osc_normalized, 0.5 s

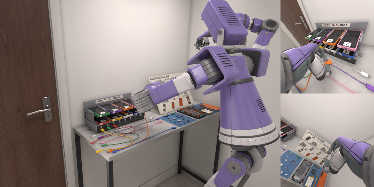R 400 -274 1331, 0 0 -100, 100 0 0, 11, tips 17 28 106, 17 66 108, 6 43 74, -10 40 66. L 470 186 956, 26 -23 -94, -64 -77 2, 4, tips 18 -33 106, 19 -60 108, 6 -44 63, -10 -42 56. Base. Camera -479 1000 1428, 74 -61 -27, -63 -77 1

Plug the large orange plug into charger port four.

[0.000, 0.000, 0.000, 0.000, 0.000, 0.000, 0.76, 0.000, 0.000, 0.000, 0.000, 0.000, 0.000, 0.000, 0.000, 0.000, 0.000, 0.000, 0.000, 0.115, 0.455, -0.058, -0.006, -0.002, 0.543, 1.00, 0.000, 0.000, 0.000, 0.000, 0.000, 0.000, 0.000, 0.000, 0.000, 0.000, 0.000, 0.000, 0.000, 0.000, 0.000]
